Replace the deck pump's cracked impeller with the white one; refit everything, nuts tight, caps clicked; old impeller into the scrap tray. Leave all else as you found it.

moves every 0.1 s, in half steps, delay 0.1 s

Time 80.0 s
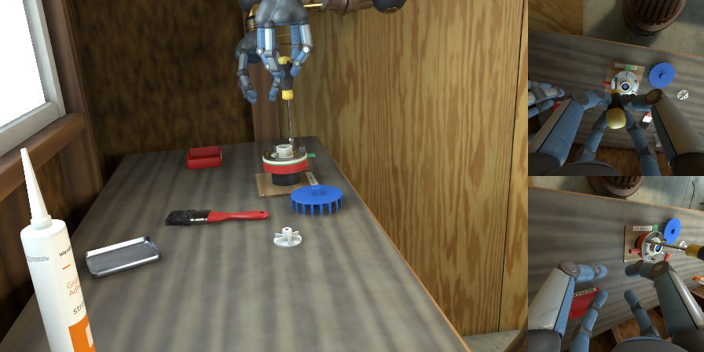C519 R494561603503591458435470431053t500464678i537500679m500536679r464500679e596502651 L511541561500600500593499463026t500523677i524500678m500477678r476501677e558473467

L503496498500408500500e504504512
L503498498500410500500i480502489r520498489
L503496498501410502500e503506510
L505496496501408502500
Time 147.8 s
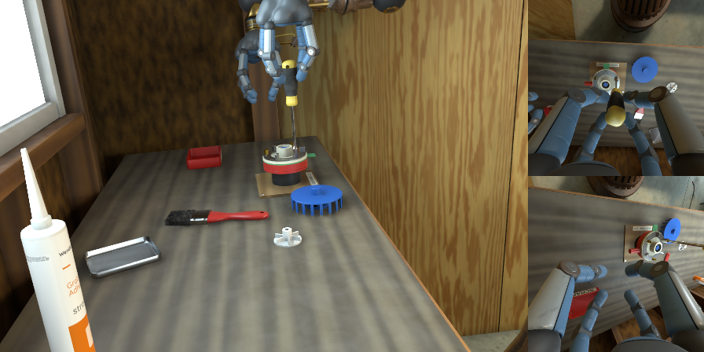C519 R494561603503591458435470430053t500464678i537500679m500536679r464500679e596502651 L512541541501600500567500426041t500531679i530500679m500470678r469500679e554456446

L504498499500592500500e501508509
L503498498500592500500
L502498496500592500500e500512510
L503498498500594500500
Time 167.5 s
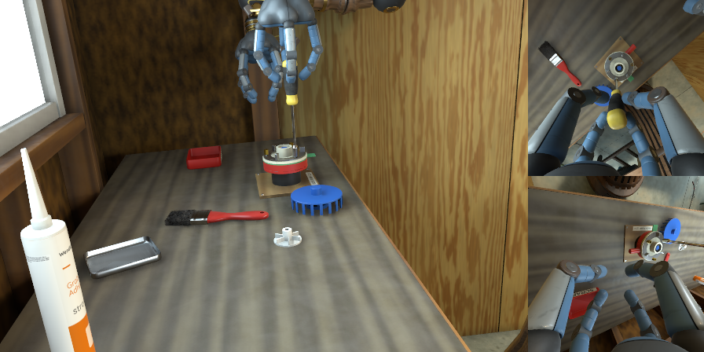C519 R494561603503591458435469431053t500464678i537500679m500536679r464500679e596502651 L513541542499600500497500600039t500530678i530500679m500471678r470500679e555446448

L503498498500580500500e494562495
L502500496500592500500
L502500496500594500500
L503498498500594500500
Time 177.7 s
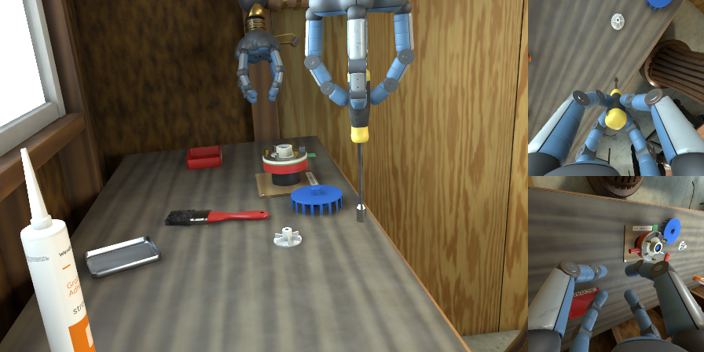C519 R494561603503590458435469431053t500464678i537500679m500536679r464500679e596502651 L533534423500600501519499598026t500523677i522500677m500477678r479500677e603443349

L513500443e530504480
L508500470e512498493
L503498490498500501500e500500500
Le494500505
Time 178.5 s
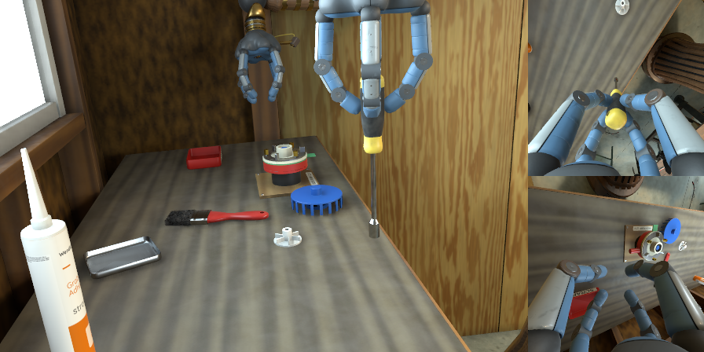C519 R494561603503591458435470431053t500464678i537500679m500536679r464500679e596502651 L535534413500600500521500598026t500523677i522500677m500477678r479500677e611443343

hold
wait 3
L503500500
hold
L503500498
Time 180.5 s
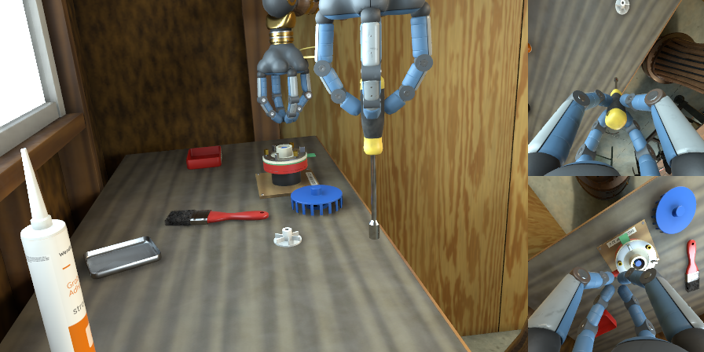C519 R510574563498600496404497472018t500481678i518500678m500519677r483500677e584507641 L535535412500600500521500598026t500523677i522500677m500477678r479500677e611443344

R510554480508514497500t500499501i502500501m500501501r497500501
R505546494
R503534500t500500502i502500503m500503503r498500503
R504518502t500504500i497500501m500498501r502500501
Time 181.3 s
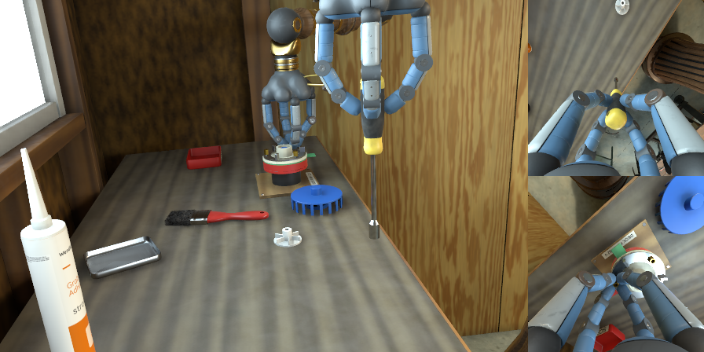C519 R511585561499600500402499478009t500487680i513500680m500515679r485500680e583511638 L535535413500600500521500598026t500523677i522500677m500477678r479500677e611443343

Rt500500499m500497500r500500499
Rt500504497i494500496m500495497r507500496
Rt500507495i490500493m500491494r512500493
Rt500506497i493500495m500494496r509501496
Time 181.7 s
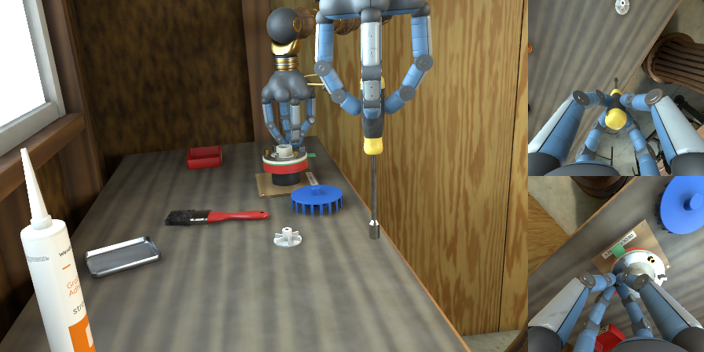C519 R511585560499600500402499478007t500487679i512500679m500514679r486499679e583512638 L535535413500600500521500598026t500523677i522500677m500477678r479500677e611443343

hold
hold
R503498500500488500500m499494497r508500496
R503496500500476500500
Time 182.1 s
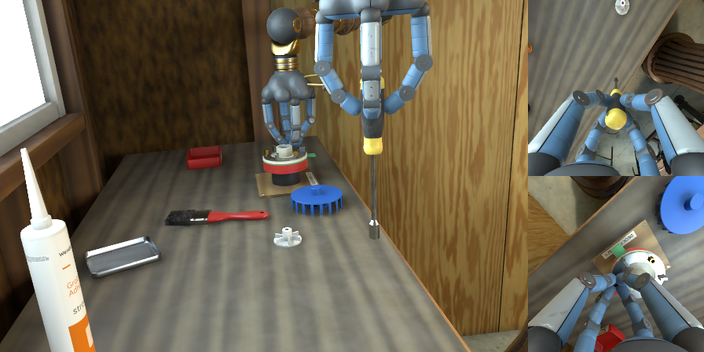C519 R511585561499600500403499474007t500488679i512500679m500514679r486500680e582511638 L535535413500600500521500598026t500523677i522500677m500477678r479500677e611443343

R502496499500472500500
R502496499500474500500t500506497i492500495m499492496r509500495 Lt500486492m502523486r517500490
R503496500500482500500i491500495m499492495r510500494
R503498500500488500500m499491495r511500494
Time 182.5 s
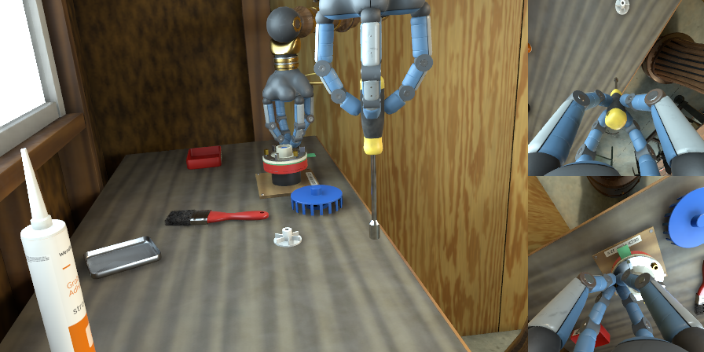C519 R511585561500600500410500457006t500488679i512500679m500514679r486499679e581509639 L535535413500600500521500598026t500523677i522500678m501477678r479500677e611443343

R502498499t500505498i493500497m499494497r508500496
R502494499
R503478500
R500462500
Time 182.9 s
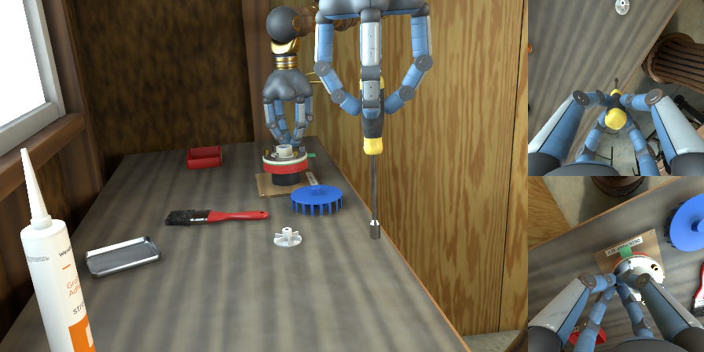C519 R511583561500600500411500455007t500488679i512500680m500514679r486499679e581508639 L535535413500600500521500598026t500523677i522500678m501477678r479500677e611443343

R486452501e479474498
R466454500500502500500e466470490
R435472503500504500500e455476476
R414494504500506500500e449486461
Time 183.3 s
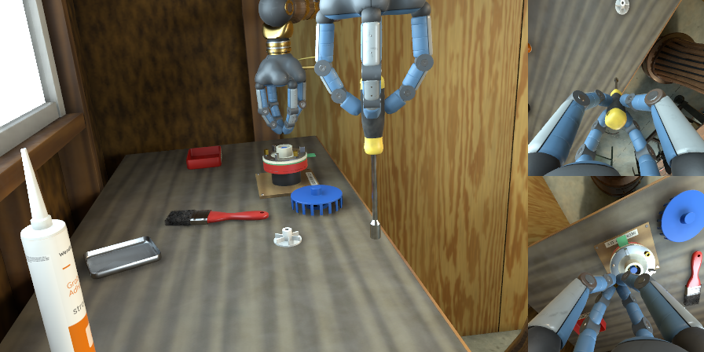C519 R503575561499600500410500456007t500488679i512500680m500514679r486500679e575502637 L535535413500600500521500598026t500523677i522500678m501477678r479500677e611443344

R405516505500508500500e446496450 Lm501523486r517501491
R406536504500508500500t500505497i492499495m499492496r510500495e448502446
R414552504500508503500t500506496i491499494m499491495e453512443
R422562505501508504500r511500494e459518441
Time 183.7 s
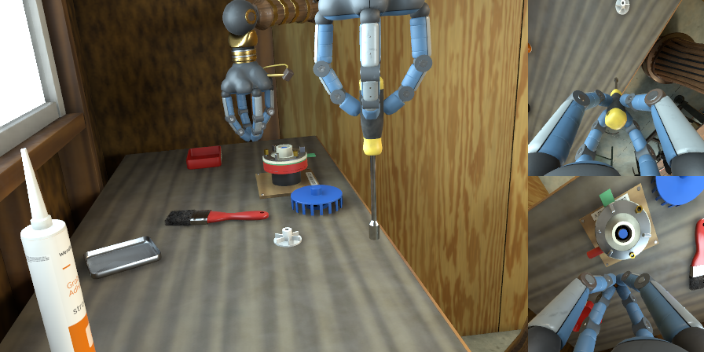C519 R482582562501600499408501461006t500488679i512500679m500514679r486500680e564502626 L534535413500600500521500598026t500523677i522500678m501477678r479500677e611443343

R438578503501506504500i491499495e467526442
R454586501500506503500e476534443
R474578502e484532455
R490562503501502504500e492526469
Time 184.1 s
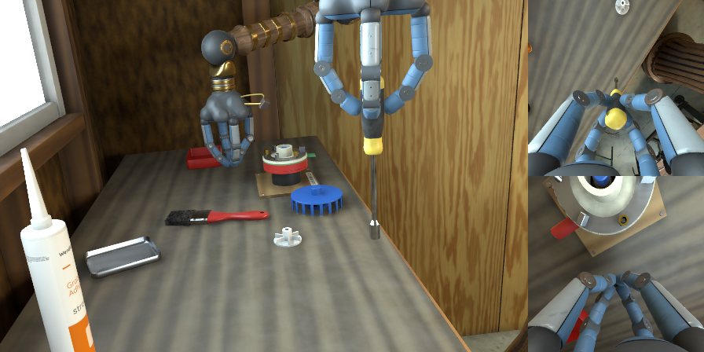C519 R471599562501600499406501465006t500488679i512500679m500514679r486499679e559508615 L535535413500600500521500598026t500523677i522500678m501477678r479500677e611443343

R500544503
R503528500t500505498i493500497m499493497r508500496
R504512499t500502499i498500499m500498499r503500499
Rt500499500i501500500m500501500r499500500
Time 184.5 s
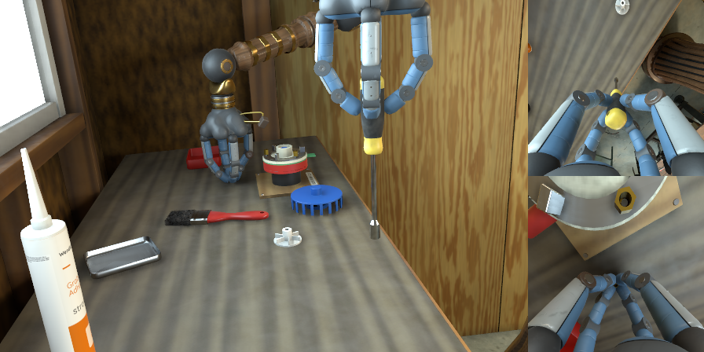C519 R470606562500600499406499466007t500488679i512500679m500514679r486499680e560511614 L535535413500600500521500598026t500523677i522500678m501477678r479500677e611443343

Rm500501500r499500500
Rt500498499i502500499m500502499r498500499
Rt500498499i502500499m500502499r497500499
Rt500494500i507500500m500506500r494500500
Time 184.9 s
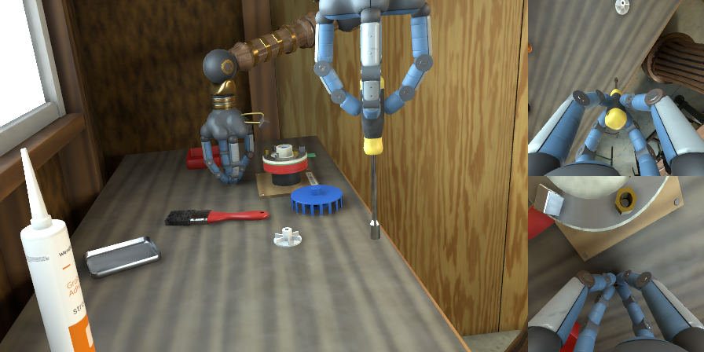C519 R470606563499600500406499466011t500485678i514500679m500516678r484499679e560511614 L535535412500600500521500598026t500523677i522500678m501477678r479500677e611443343

R503498500r495500500
Rm500503500r497500500 Lt500485492i482497490m500523486r516502491
hold
Rt500499500
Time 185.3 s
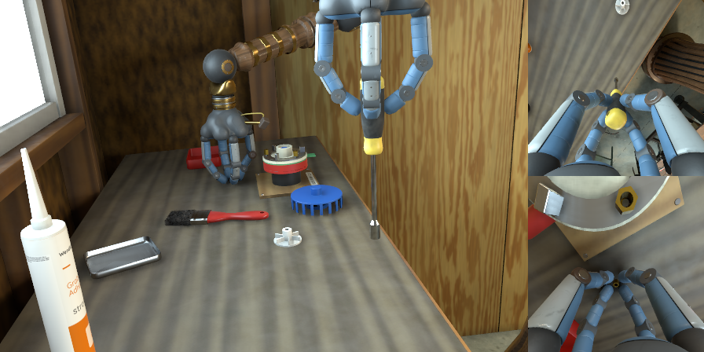C519 R470606563499600500406499466020t500480679i520500679m500521678r479499679e560511614 L535535413500600500521500598026t500523677i522500677m500477678r479500677e611443343

hold
hold
R503484500
R503470500
R506452498500496500500
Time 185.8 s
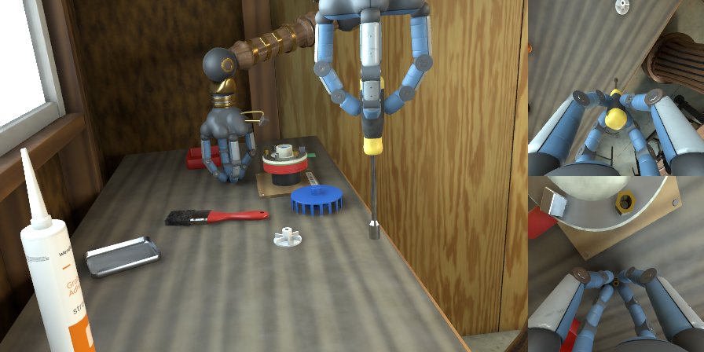C519 R470603563499600500406499466021t500480679i520500679m500520678r479499679e560510615 L535535413500600500521500598026t500523677i522500677m500477678r479500677e611443343

R511438495500490500500
R523424488500482500500e494464519
R537418483500476500500e496458525
R551420475500472497500
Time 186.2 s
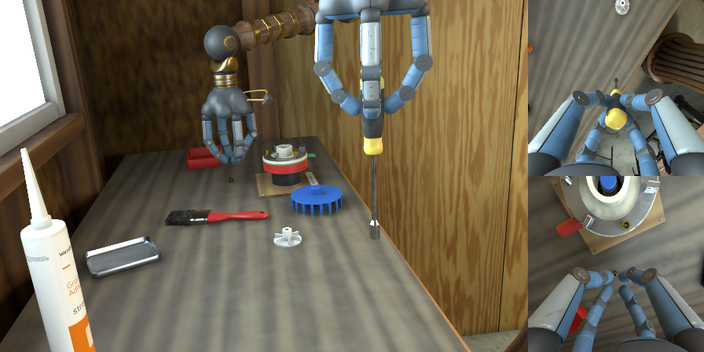C519 R475588560498600500411499454021t500480679i520500679m500520678r479499679e561503621 L535535413500600500521500598026t500523677i522500677m500477678r479500677e611443343

R564428468500472497500
R578450460499472498500
R582474460499472498500e509494516
R564508468500478497500
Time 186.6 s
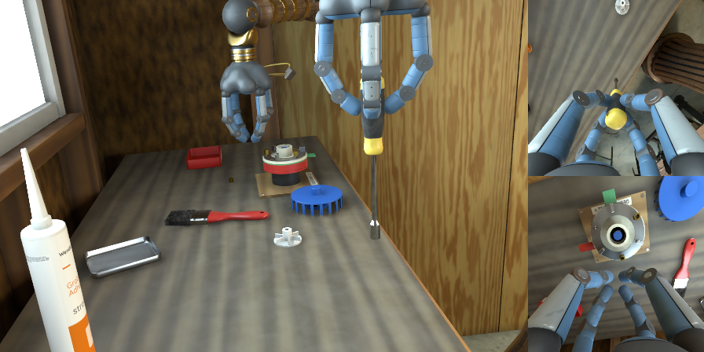C519 R490576552499600500423499436021t500480679i520500679m500520678r479499679e564500628 L535535413500600500521500598026t500523677i522500677m500477678r479500677e611443343

R539536482500488497500
R517546490499494498500
R508538497
R503520500
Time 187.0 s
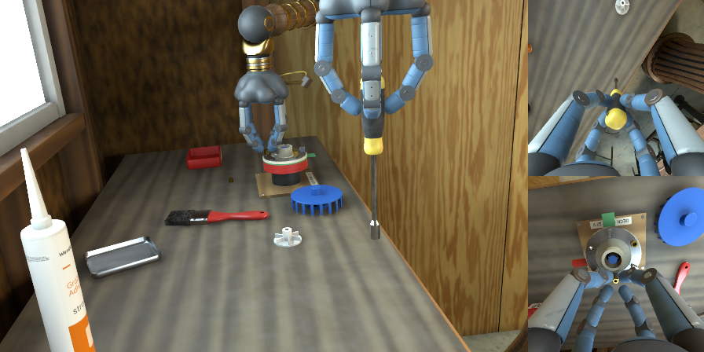C519 R495585550499600500427500432021t500480679i520500679m500520678r479499679e566504627 L534535412500600500521500598026t500523677i522500677m500477678r479500677e611443343

hold
hold
Rt500503500i497500500m500498501r503501500
Rt500505500i494500500m500496501r505501500
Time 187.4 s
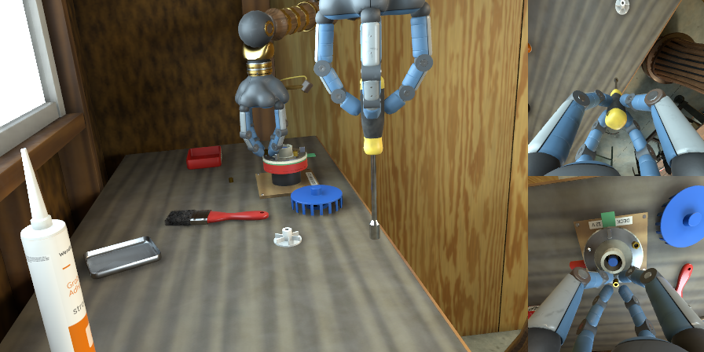C519 R495585550499600500427499432020t500480679i520500679m500520679r480500679e566504627 L535535413500600500521500598026t500523677i522500677m500477678r479500677e611443343

Rt500505500m500495500 Li483498491m501523486r516501492
Rt500505500i494500500m500494500r505500500
Rt500505500i494500500m500494500r505500500
Rt500505500i494500500m500494500r505500500
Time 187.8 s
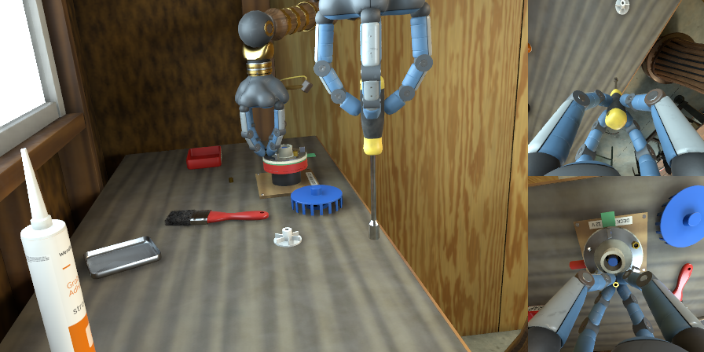C519 R495586550500600500427499432008t500486679i514500680m500514680r485500680e566504627 L535535413500600500521500598026t500523677i522500678m500477678r479500677e611443343

Rt500500499i499500498m500493499r501500499
Rt500503498i493500496m500494497r506500497
Rt500507496i489500493m500490493r510500494
Rt500508496i488500494r511500494
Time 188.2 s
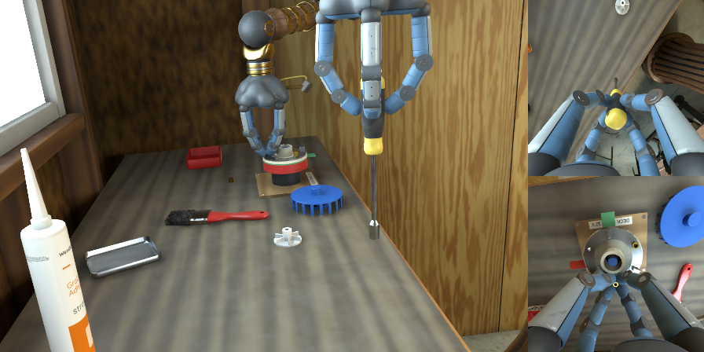C519 R495585550500600500427499432006t500487679i513500680m500512680r486500679e566504627 L535535412500600500521500598026t500523677i522500678m500477678r479500677e611443343

hold
hold
hold
R503496500500488500500
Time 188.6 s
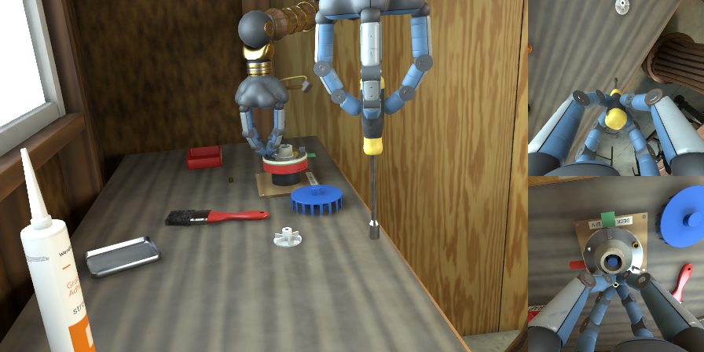C519 R495586550500600500427499432005t500487679i513500680m500512679r486500679e566504627 L535535413500600500521500598026t500523677i522500678m500477678r479500677e611443343

R502496499500478500500
R502496499500474500500
R503496500500474500500
R503496500500480500500e490486497
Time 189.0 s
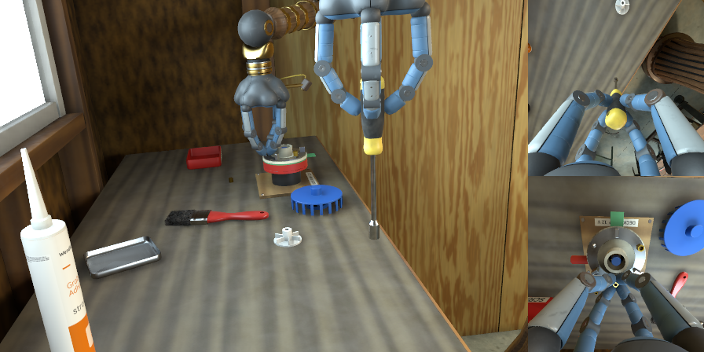C519 R495585550500600500441500420005t500487679i513500680m500512679r486500679e565503627 L535535413500600500521500598026t500523677i522500678m500477678r479500677e611443343

R503498500500488500500
R503496500500494500500
R503494500
R503478500
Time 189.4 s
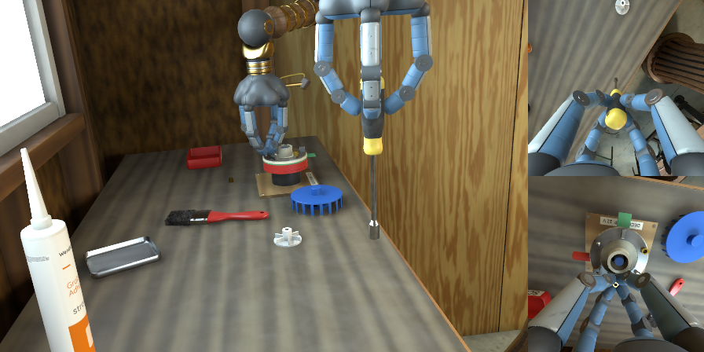C519 R495584550500600500446500416005t500487679i513500680m500512679r486500679e565501627 L535535413500600500521500598026t500523677i522500678m500477678r479500677e611443343

R501462502
R496456515500502500500
R491460531
R483478552500504500500
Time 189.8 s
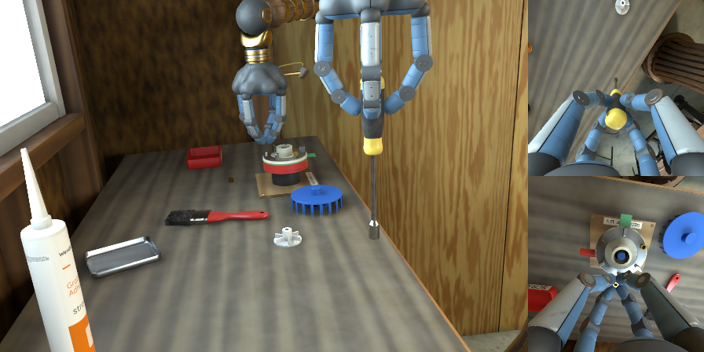C519 R494576553500600500445500417005t500487679i513500680m500512679r486500679e565497630 L535535412500600500521500598026t500523677i522500678m500477678r479500677e611443343

R478502568500506500500e513492518
R476524575500506500500e516502515
R475540578500508500500e515510511
R478556571500508500500
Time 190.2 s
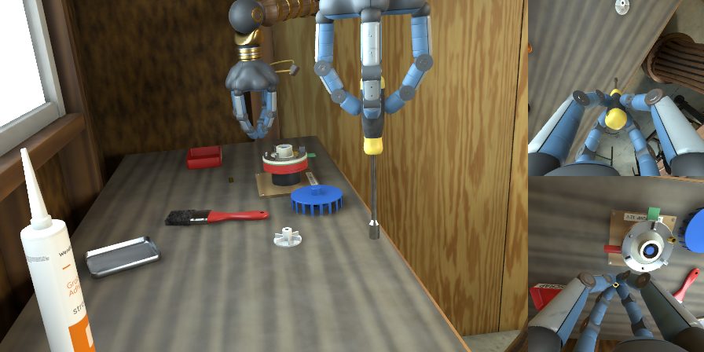C519 R489579567500600499441500419005t500487679i513500680m500512679r486500679e568497634 L535535413500600500521500598026t500523677i522500678m500477678r479500677e611443343

R479566563501508502500
R485574548501508502500
R490576534501506502500
R496566518501504502500e496526481
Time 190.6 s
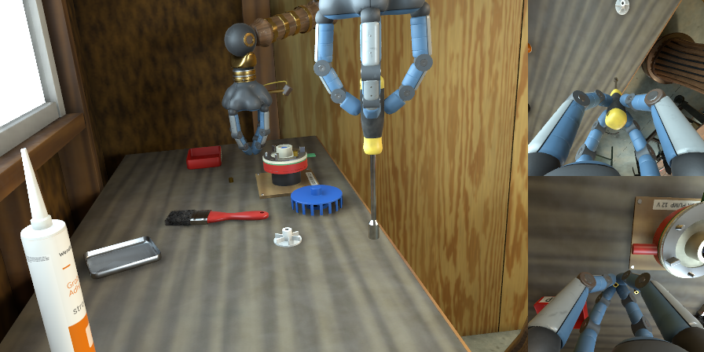C519 R484595579501600499437500423005t500487679i513500680m500512679r486500679e572503634 L535535413500600500521500598026t500523677i522500678m500477678r479500677e611443343

R500548507
R501532502
R503522498t500505497i492499496m500494497r508499496
R503510498t500502499i497500499m500498499r503500499
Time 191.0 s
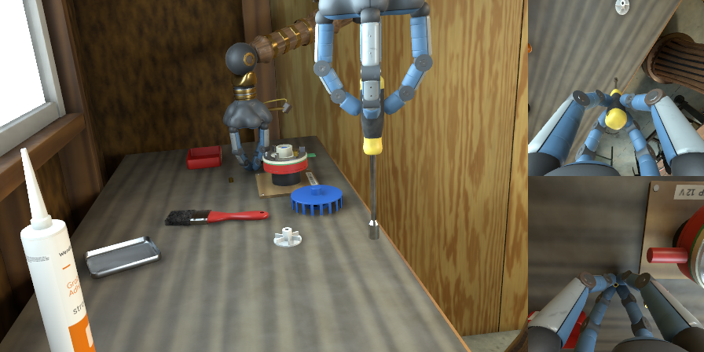C519 R484605581500600499436500423005t500487679i513500680m500512679r486500679e572507631 L535535413500600500521500598026t500523677i522500678m500477678r479500677e611443343

Rt500499500i501500500m500501500r499500500
Rt500499500m500501500r499500500
Rt500498500i502500500m500502500r498500500
Rt500498500i503500500m500502500r498500500
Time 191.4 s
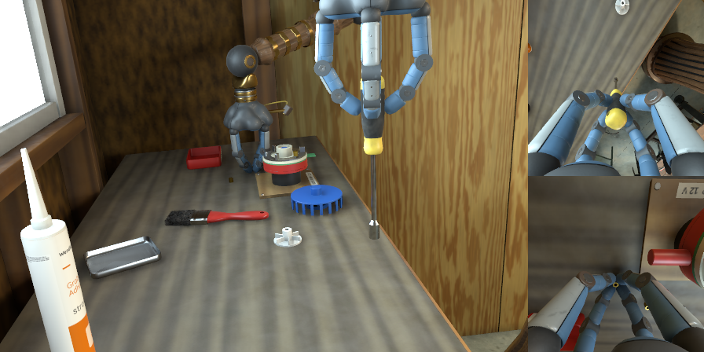C519 R484606581500600500436500423009t500486679i514500680m500514679r485500680e572508631 L535535413500600500521500598026t500523677i522500678m500477678r479500677e611443343

Rt500495500i508500500m500505500r494500500
Rt500495500i509500500m500505500r493500500
Ri506500500r493500500
Rt500497500i502500500r498500500
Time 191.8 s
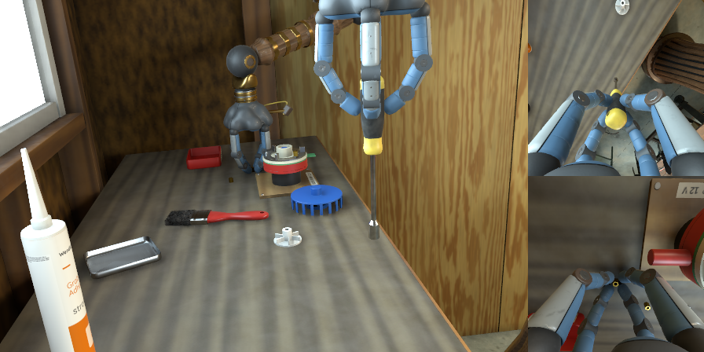C519 R484606581500600500436500423018t500481679i521500679m500519679r479500679e572508631 L535535413500600500521500598026t500523677i522500678m500477678r479500677e611443343

Ri499500500
Rm500501500r502500500
hold
Rt500501500
hold
R503496500
R503484500
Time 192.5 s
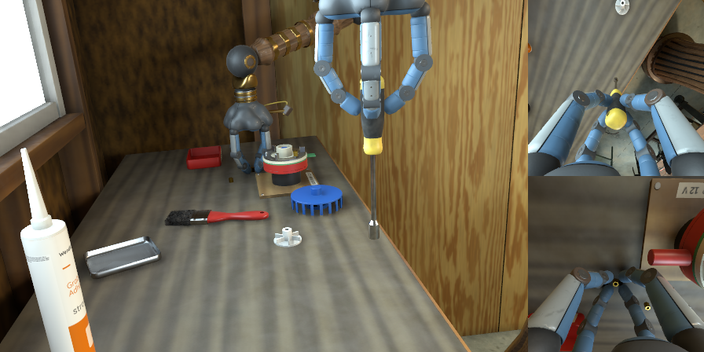C519 R484606581500600500436500423021t500480679i520500679m500520679r480500679e573508631 L535535413500600500521500598026t500523677i522500678m500477678r479500677e611443343

R502470499
R503452498500498500500
R509438491500494500500e493470510
R515426484500490500500e492464513
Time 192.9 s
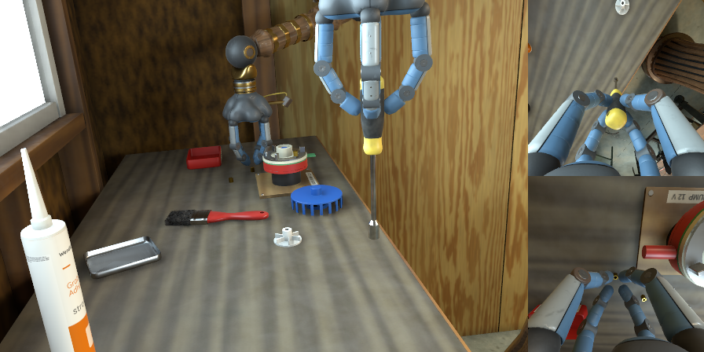C519 R484596581500600500437500422020t500480679i520500679m500520679r480500679e573504634 L535535413500600500521500598026t500523677i522500678m500477678r479500677e611443343

R523422471500486500500e491464511
R533422456500484500500e490466507
R543426444499482498500e491472504 Lt500484491m502524486r516500492
R550440433499480498500e486478498
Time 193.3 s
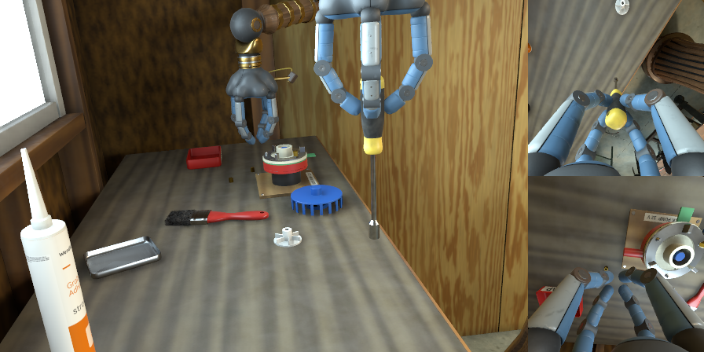C519 R491580572499600500447499415020t500480679i520500679m500520679r480500679e573496637 L535534413500600500521500598026t500523677i522500678m500477678r479500677e611443343

R556456424499478498500e484486492
R560468419499478498500e481494484
R561482418500480497500e476500478
R561502418500482497500e476510473
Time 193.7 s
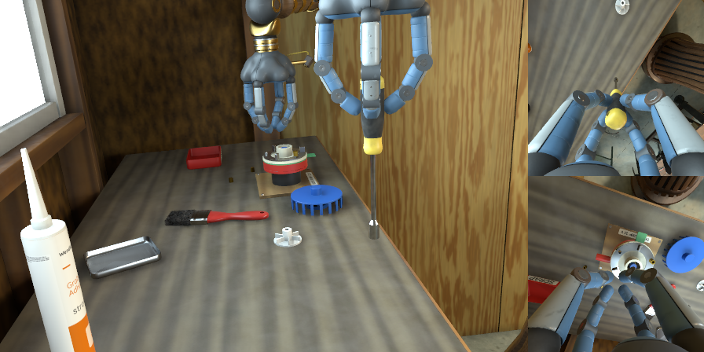C519 R503573555499600500461499408020t500480679i520500679m500520679r480500679e570494636 L535535413500600500521500598026t500523677i522500678m501477678r479500677e611443343

R559518422499484498500e478518469
R543536444500488500500
R526548468500492500500
R513548488
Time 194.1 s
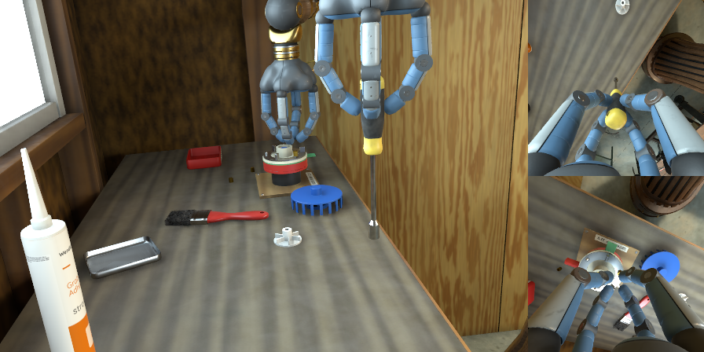C519 R512580542500600500470500405020t500480679i520500679m500520679r480500679e567499631 L535535412500600500521500598026t500523677i522500678m501477678r479500677e611443343

R506538498
R501520502
hold
hold
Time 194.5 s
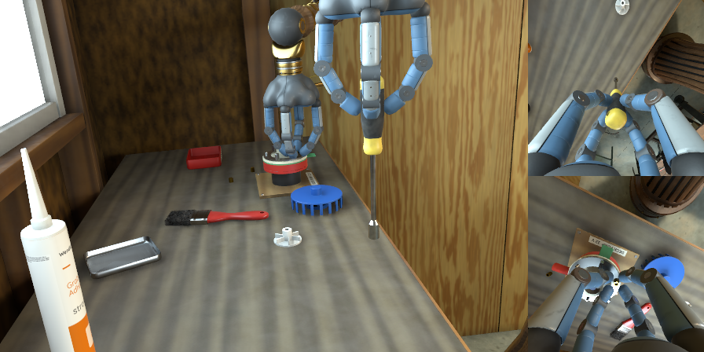C519 R513585541500600500470500405020t500480679i520500679m500520679r480500679e568502630 L535535413500600500521500598026t500523677i522500678m501477678r479500677e611443343

Rt500503500i497500500m500497500r503500500
Rt500505500i494500500m500494500r505500500
Rt500505500r506500500
Rt500505500i494500500m500494500r506500500
Rt500505500i494500500m500494500r506500500
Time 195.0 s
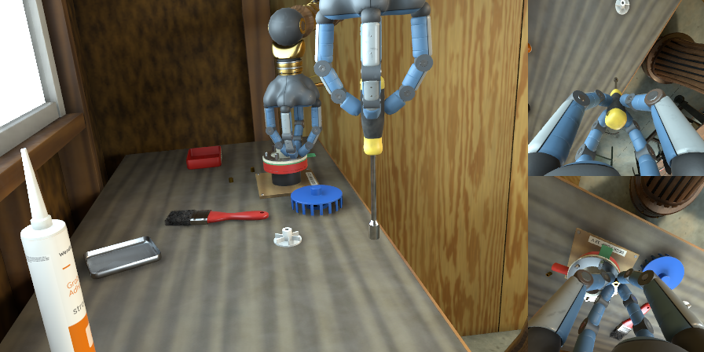C519 R513585541500600500470500405011t500485679i515500679m500515679r484500679e568502630 L535535412500600500521500598026t500523677i522500678m501477678r479500677e611443343

Rt500501499i494500499m500498499r506500499
Rt500502499i497500498m500496498r503500499
Rt500505497i493500495m500491495r507500496
Rt500508496i489500494m500488494r510500494
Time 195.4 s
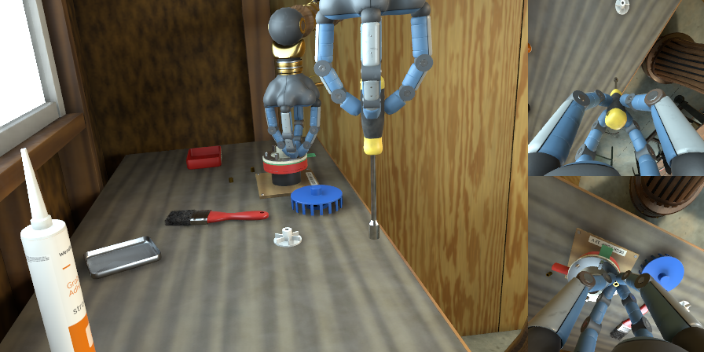C519 R513585541500600500470500405008t500486679i513500680m500514680r487500680e568502630 L535535412500600500521500598026t500523677i522500678m501477678r479500677e611443343

Ri489500494r510500494
hold
hold
hold
